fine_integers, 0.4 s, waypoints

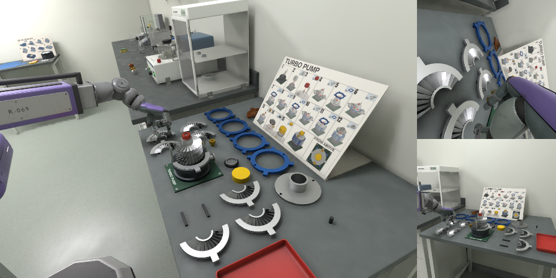R 634 11 67, -9 -49 -87, 98 -20 0, 12, tips 15 26 122, 15 69 123, 6 36 87, -9 31 78, -18 32 70. Base. Camera 401 -760 516, 41 73 -54, 83 -54 -11
63399,1075,6707,21342,17441,-5618,1172,1515,2605,12189,1502,6928,12294,638,3626,8667,-869,3130,7831,-1826,3230,6997,0,0,0

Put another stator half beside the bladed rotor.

62724,4709,4656,21053,17266,-6010,1134,1527,2631,12163,1436,6980,12357,637,3635,8674,-853,3098,7790,-1745,3234,7023,7,-9,-3
